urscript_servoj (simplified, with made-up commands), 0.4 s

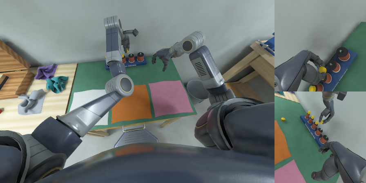R joints 55 58 -61 104 60 -84 2, 506 -210 962, 0 1 -100, 87 49 0, 70, tips 15 4 125, 24 89 125, 6 89 125, -10 40 66, -22 39 59. L joints -35 74 46 46 -36 -71 -15, 692 -17 962, -1 0 -100, -95 31 1, 13, tips 15 -30 124, 25 -57 126, 7 -58 125, -10 -43 56, -22 -42 51. Torso joints 551. Base. Head -8 61. Camera 99 -11 1395, 48 -7 -87, -14 -99 0
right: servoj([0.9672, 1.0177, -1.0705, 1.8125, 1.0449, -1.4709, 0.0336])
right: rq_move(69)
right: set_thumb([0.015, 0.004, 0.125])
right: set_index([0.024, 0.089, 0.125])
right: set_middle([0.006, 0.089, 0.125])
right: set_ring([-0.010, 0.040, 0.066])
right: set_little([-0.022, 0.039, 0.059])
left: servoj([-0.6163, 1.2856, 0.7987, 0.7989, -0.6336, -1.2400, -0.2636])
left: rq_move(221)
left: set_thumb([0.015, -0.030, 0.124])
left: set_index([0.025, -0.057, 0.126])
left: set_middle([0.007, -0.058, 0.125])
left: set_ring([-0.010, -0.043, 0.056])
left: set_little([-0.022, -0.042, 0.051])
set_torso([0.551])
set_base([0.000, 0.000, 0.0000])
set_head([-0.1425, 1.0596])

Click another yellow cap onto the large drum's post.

right: servoj([0.9665, 1.0188, -1.0697, 1.8132, 1.0457, -1.4720, 0.0349])
right: set_index([0.024, 0.090, 0.125])
right: set_ring([-0.010, 0.040, 0.065])
left: servoj([-0.5916, 1.3162, 0.8047, 0.6140, -0.6484, -1.1199, -0.2264])
left: rq_move(255)
left: set_thumb([0.018, -0.050, 0.118])
left: set_index([0.022, -0.046, 0.122])
left: set_middle([0.006, -0.050, 0.122])
left: set_ring([-0.011, -0.042, 0.056])
left: set_little([-0.021, -0.042, 0.051])
